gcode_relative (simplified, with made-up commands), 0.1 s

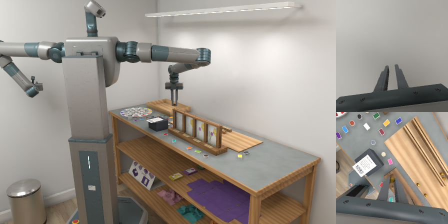R 379 -452 210, 1 0 -100, -1 -100 0, 17. L 361 652 359, 87 49 4, 50 -87 -1, 22. Base. Camera -1623 -721 774, 94 15 -30, 15 -99 -2

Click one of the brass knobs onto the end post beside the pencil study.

T1 G91 G1 X-5.0 Y-0.9 Z-0.5 A0.0 B0.0 C0.0 S0.0
